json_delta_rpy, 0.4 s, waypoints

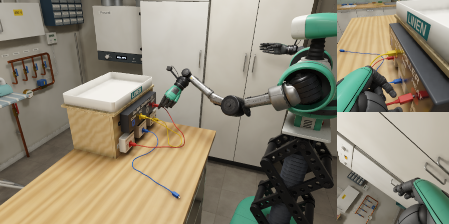R 312 -506 1282, 85 53 -2, 53 -85 -2, 96, tips 15 -12 123, 21 106 124, 4 106 125, -13 107 122, -28 104 102. L 672 232 1029, 54 16 -82, 28 -96 0, 9, tips 14 -30 124, 15 -64 126, 6 -43 74, -10 -40 65, -21 -39 59. Base. Camera 35 1210 1540, 47 -78 -43, -85 -52 1

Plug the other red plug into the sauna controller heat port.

{"right": {"position": {"x": -0.2, "y": 0.1, "z": 0.1}}, "left": {"position": {"x": 0.6, "y": -2.6, "z": 0.5}, "rotation": {"roll": 0.0, "pitch": 0.0, "yaw": -0.1}, "grip": 0.00, "thumb": {"thumb_x": 0.5, "thumb_y": -7.1, "thumb_z": 0.0}, "index": {"index_x": 0.7, "index_y": 9.9, "index_z": 0.2}, "middle": {"middle_x": 0.3, "middle_y": -0.2, "middle_z": 0.8}, "ring": {"ring_x": -0.1, "ring_y": 0.0, "ring_z": 0.2}, "little": {"little_x": 0.0, "little_y": 0.3, "little_z": 0.9}}, "base": {"forward": 0.2, "left": 0.0, "turn_left": 0.0}}
